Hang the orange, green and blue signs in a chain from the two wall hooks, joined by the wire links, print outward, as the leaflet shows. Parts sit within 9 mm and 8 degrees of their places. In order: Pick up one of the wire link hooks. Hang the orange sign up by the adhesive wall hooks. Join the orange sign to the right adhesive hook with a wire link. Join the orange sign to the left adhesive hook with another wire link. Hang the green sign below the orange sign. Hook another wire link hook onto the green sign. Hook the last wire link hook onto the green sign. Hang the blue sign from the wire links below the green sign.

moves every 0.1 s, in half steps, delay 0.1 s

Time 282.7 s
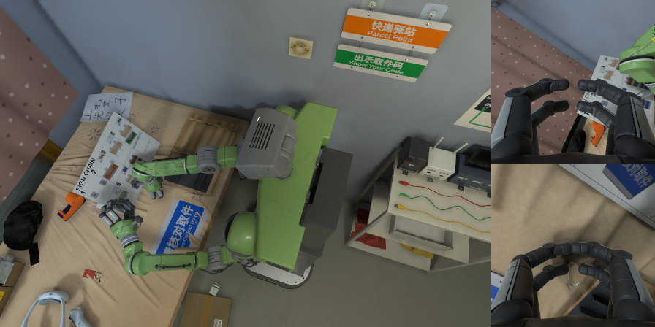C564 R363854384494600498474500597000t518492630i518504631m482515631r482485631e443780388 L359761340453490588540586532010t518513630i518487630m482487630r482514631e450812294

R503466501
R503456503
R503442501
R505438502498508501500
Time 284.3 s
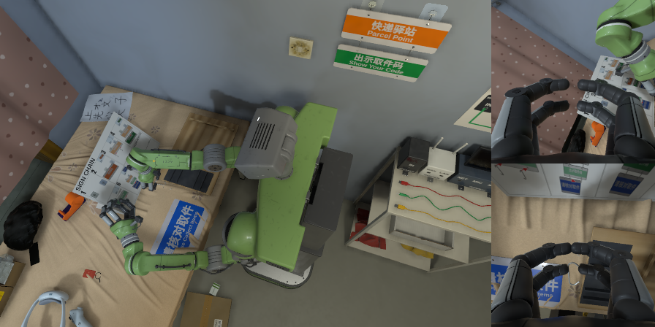C564 R366827385489599500523502597000t518492630i518505630m482515631r482485631e450777389 L359761340453490588540586532010t518513630i518487630m482487630r482514631e450812294

R510480503499522503500
R510480505499522503500
R510478503499524503500
R508478504499524503500
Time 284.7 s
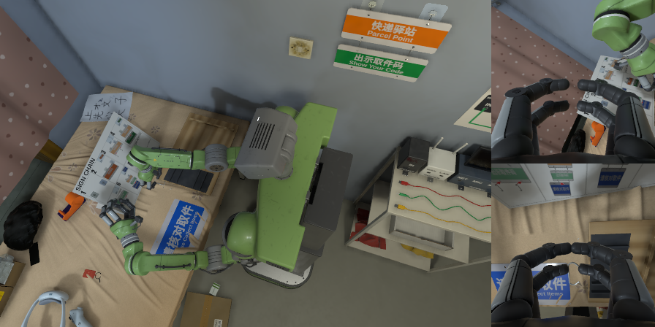C564 R368822386487599501541504591000t518492630i518505630m482515631r482485631e451777389 L359761340453490588540586532010t518513630i518487630m482487630r482514631e450812294

R510480503498524501500
R508478504498524501500
R508478504499524503500
R510478503499524503500
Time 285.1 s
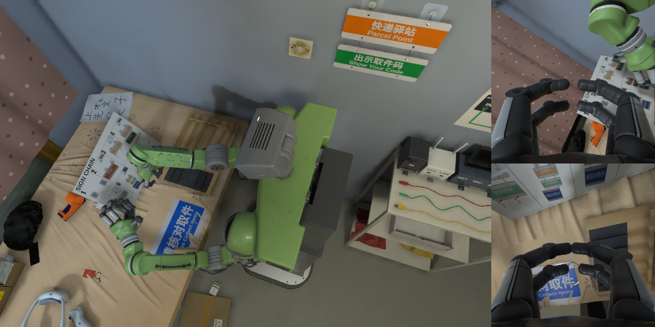C564 R369819387486599502555506584000t518492630i518505630m482515631r482485631e452777389 L359761340453490588540586532010t518513630i518487630m482487630r482514631e450812294

R510478505499524503500
R510478505499524503500
R510480503497524503500
R508480504497522503500
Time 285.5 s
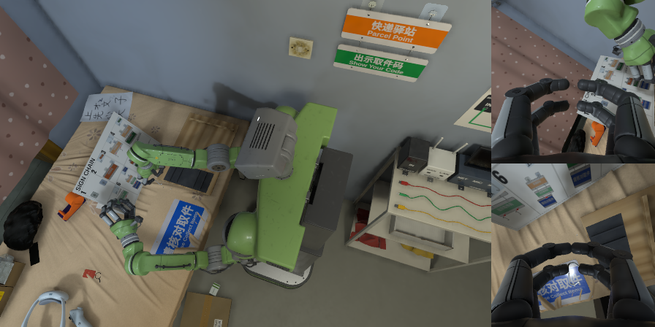C564 R370814387484599504569508572000t518492630i518505630m482515631r482485631e454777388 L359761340453490588540586532010t518513630i518487630m482487630r482514631e450812294

R508480504499522503500
R510478503499524503500
R510478503497524503500
R510480503496524501500 L504502501498502505500
